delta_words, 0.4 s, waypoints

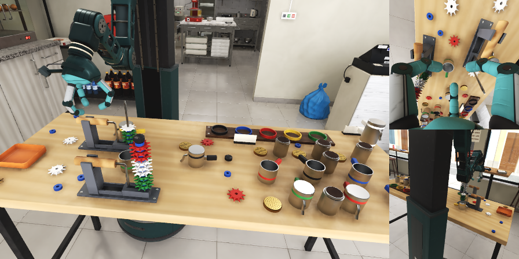R -308 303 615, 1 100 1, 34 -1 94, 50, tips 0 -33 138, 29 17 138, -29 17 138. Base. Camera 521, 1 51 86, 100 -3 0

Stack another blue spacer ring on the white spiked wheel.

R left 97 down 78 near 111 tipnear 1 cw 6 open 1t500500500i500500500m500500500 B500500500
